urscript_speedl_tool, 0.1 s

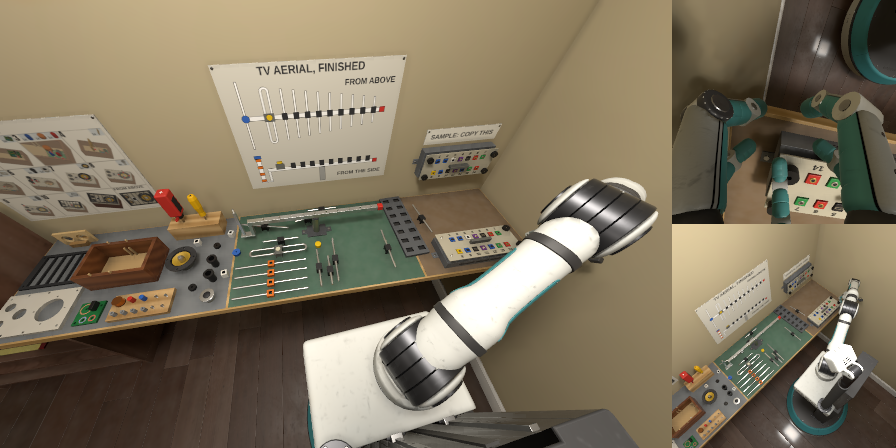R 709 687 434, 0 100 0, -86 0 51, 63, tips 0 -40 147, 38 -12 146, 24 33 147, -26 27 146, -38 -12 147. Base. Camera 758, 0 77 64, 100 0 0

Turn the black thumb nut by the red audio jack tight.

speedl(in_tool([0.022, 0.052, 0.003, 0.00, 0.00, 0.00]), a=5)
rq_move(157)
set_thumb([0.000, 0.000, 0.000])
set_index([0.000, 0.000, 0.000])
set_middle([0.000, 0.000, 0.000])
set_ring([0.000, 0.000, 0.000])
set_little([0.000, 0.000, 0.000])
set_base([0.000, 0.000, 0.00])
